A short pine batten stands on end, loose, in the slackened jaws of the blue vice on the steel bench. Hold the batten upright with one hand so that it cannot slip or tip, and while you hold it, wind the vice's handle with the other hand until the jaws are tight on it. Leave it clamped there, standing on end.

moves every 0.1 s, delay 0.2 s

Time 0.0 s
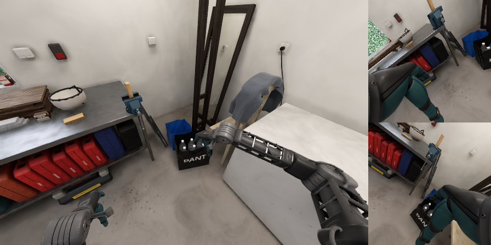C541 R526641357500600500443501582096t515488623i521606624m504606625r487607622e620605296 L417651286500600500557500418096t515512623i521394624m504394625r487393622e443650190

hold
Rt507504501i500503499m500501500
Rt537527501i501509496m500509499r500504499
Rt557557487i503525486m500522495r499513495
Rt549581466i505530479m500538483r497528485
Rt509586453i504527478m500535479r496530480
Rt485559464
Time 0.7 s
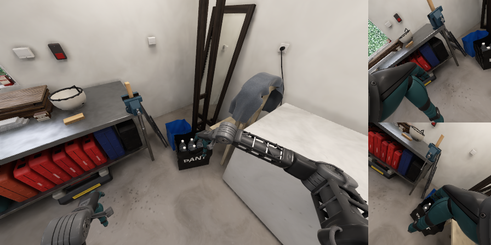C541 R526641357500600500443501582088t553514623i522616620m504617624r487612620e620605296 L417651286500600500557500418096t515512623i521394624m504394625r487393622e443650190

Rt480530482i501505495m501508492r498509492
Rt490509496i501503497m501500500
Rt494497506i502494505m500470520r500488510
Rt491489514i503484512m500415516r503439521
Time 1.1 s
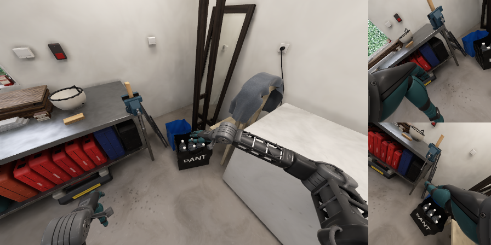C541 R526641357500600500443501582031t563599576i526639602m504652603r483642600e620605296 L417651286500600500557500418096t515512623i521394624m504394625r487393622e443650190

Rt483483516i502475517m501395473r506402492
Rt477483511m501426443r506416449
Rr503460440
Ri500493503
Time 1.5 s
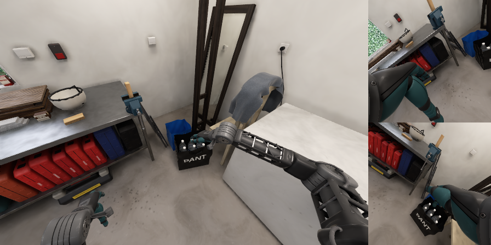C541 R526641357500600500443501582000t550591590i529623614m505565617r487577619e620605296 L417651286500600500557500418096t515512623i521394624m504394625r487393622e443650190

Rt498497500m500500493
Rt500498501i500497501m500501495
Rt500498501 B503500499
B509500496
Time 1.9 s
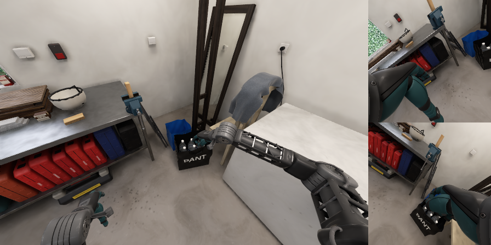C541 R526641357500600500443501582000t533580594i529610621m505539568r490537559e620605296 L417651286500600500557500418096t515512623i521394624m504394625r487393622e443650190

B518500493
B528500489
B537501486
B545501483
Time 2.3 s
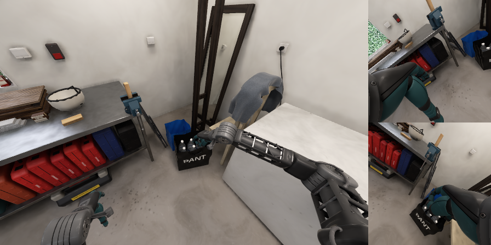C541 R526641357500600500443501582000t533578595i529610621m505540564r490537559e620605296 L417651285500600500557500418096t515512623i521394624m504394625r487393622e443650190

B551501480
B557503477
B562505476
B565506475
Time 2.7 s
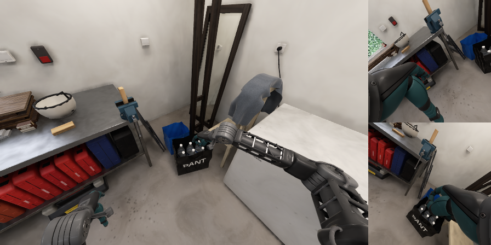C541 R526641357500600500443500582000t533578595i529610621m505540564r490537559e620605296 L417651286500600500557500418096t515512623i521394624m504394625r487393622e443650190

B567506474
B568508473
B567510473
B566511474
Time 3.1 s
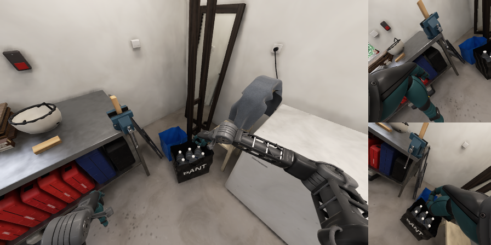C541 R526641357500600500443500582000t533578595i529610621m505540564r490537559e621605296 L417651286500600500557500418096t515512623i521394624m504394625r487393622e443650190

B563512475
B558512477
B552511479
B545511481
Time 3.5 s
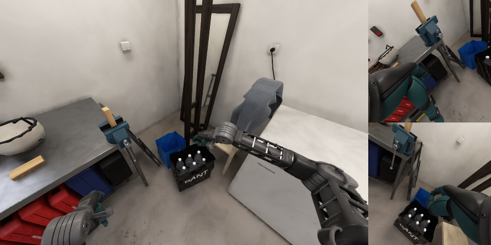C541 R526641357500600500443500582000t533578595i529610621m505540564r490537559e620605296 L417651286500600500557500418096t515512623i521394624m504394625r487393622e443650189

B538510484
B531508488
B522507491
B511504494
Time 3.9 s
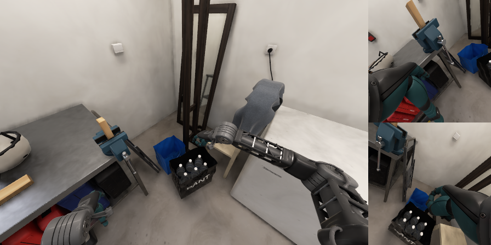C541 R526641357500600500443500582000t533578595i529610621m505540564r490537559e621605296 L417650286500600500557500418096t515512623i521394624m504394625r487393622e443650190

hold
hold
hold
hold
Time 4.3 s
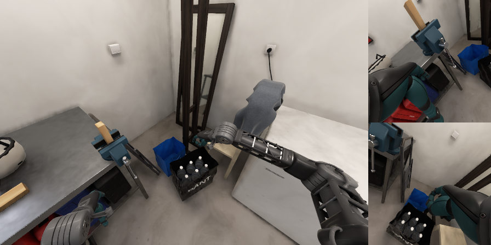C541 R526641357500600500443501582000t533578595i529610621m505540564r490537559e621605296 L417650286500600500557500418096t515512623i521394624m504394625r487393622e443650190

hold
hold
R500501500 L500499500t500499500i500501500m500501500r500501500
R495503500502499501500 L498495503502500498500t500489501i500512501m500512500r500512500e496498502
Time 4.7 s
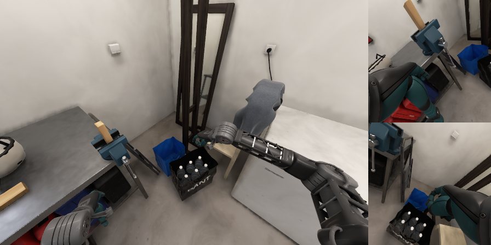C541 R526641357500600500443500582000t533578595i529610621m505540564r490537559e620605296 L417651286500600500557500418096t515512623i521394624m504394625r487393622e443650190

R489506499505498502500 L495490507504499496500t500491501i500513501r500512500e490495504
R479512497510495503500 L490481512506498493500t500493501i500506500m500510500r500510500e481490508
R471518496514493505500 L486473517509497490500t500495500i500503500e474486510
R467520496516493506500 L484469521511496489500t500491501i500504501r500502500e472484511
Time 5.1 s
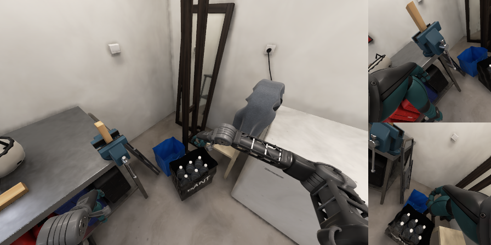C541 R524642357499600503442497581000t533578595i529610621m505540564r490537559e620607295 L416648287503600503558501418084t515504624i521405625m504403625r488403622e441649190

R467521496516493506500 L484470521511496488500t500497500i500502500m500501500e480485513
R467521496516492506500 L485470522511497488500t500493501i500505500m500503500e487486515
R468521496516492506500 L486470522511497488500t500502500i500499500m500501500e486485514
R468521497516492506500 L486471522511496488500i500498500e489486515
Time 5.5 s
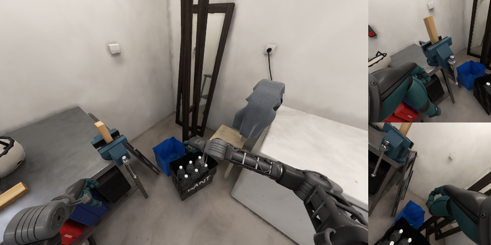C541 R510650356490596525435475572000t533578595i529610621m505540564r490537559e615617293 L410636296518597518563503422073t515496625i521409626m504407625r488407622e430642195

R467522497516493506500 L485472523511496489500t500504499m500499500e489486514
R468522497516493506500 L486472524511496489500e488485512
R468522497516492506500 L485473524511496489500e492485514
R468521497517492505500 L485474525511497488500e491484512
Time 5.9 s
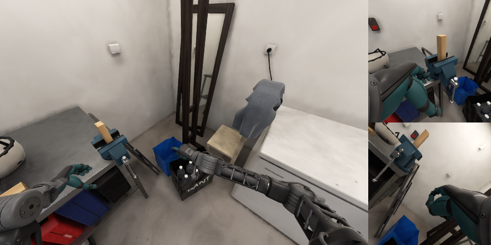C541 R495659355477587545431454555000t533578595i529610621m505540564r490537559e607630286 L405622307533588535567504426075t515498625i521408626m504408625r488407622e425636202

R469521497517493505500 L486475526511497488500e491484513
R468521497516493506500 L485476527511496489500e494485514
R468523498516492506500 L486478528511496489500e494484513
R468523499516492505500 L487480530511496488500e494483513
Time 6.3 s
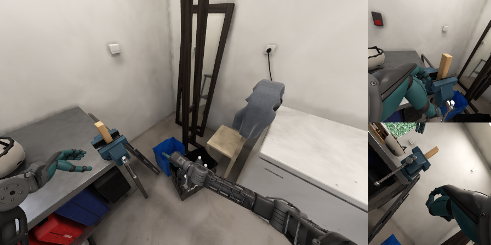C541 R480668355464571561430437533000t533578595i529610621m505540564r490537559e595644275 L398610318546573550571503430076t515499624i521408626m504408625r488407622e420629208

R469524497516493505500 L486483531511496488500e494483512
R471521496514494505500 L488488531510496490500e495484512
R474517496512494505500e454497494 L491493528508497492500e495485509
R481511499509495504500e473494506 L495497521506498494500e497489506
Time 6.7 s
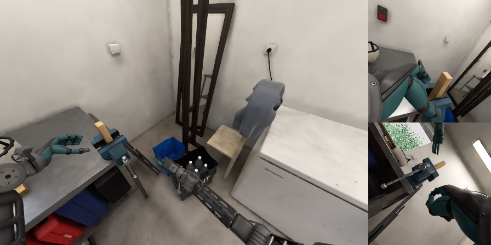C541 R466677354452552571433426508000t533578595i529610621m505540564r490537559e568655257 L393601332554555563575501434076t515499624i521408626m504408625r488407622e418621214

R488507501506497502500e485495508 L497500514504498496500e498494503
Re494498505 L499501507502498498500e499498501
L499501502501499499500
R500500500500500500500
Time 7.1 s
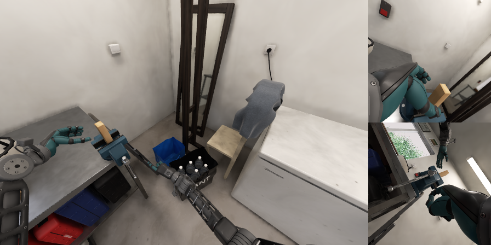C541 R457683353444539573437422493000t533578595i529610621m505540564r490537559e554653256 L390598342557543570578500437076t515499624i521408626m504408625r488407622e416616217

R500500500
hold
R499500500 L501501501t500499500i500499500r500502500
R492500499501500499500e497498504 L502503506t500493501i500502500m500502500e498496501
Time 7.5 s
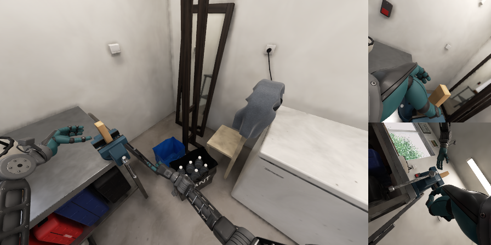C541 R456683353444538573438422492000t533578595i529610621m505540564r490537559e553653256 L389598342557542571578500438076t515499624i521408626m504408625r488407622e416616217

R483499498502500499500e493497507 L504506513t500496500i500504500m500504500r500504500e497491504
R472499498503500498500e486494511 L507509520t500497500e500489508
R465499498504500497500e479491513 L512513525t500497500m500501500r500504500e503488512
R467498499504500497500e478490513 L513513523t500486499i500507500m500504499r500503500e506490512
